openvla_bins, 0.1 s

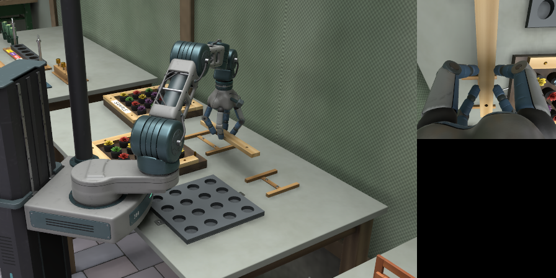R 51 -28 1946, -1 91 42, -97 -10 20, 47, tips 0 -33 157, 33 0 157, 0 33 157, -34 0 157. Base. Camera 894, 1 -91 -42

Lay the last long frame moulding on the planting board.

110 125 136 128 128 128 52 128 128 128 128 128 128 128 128 128 128 128 128 128 128 128
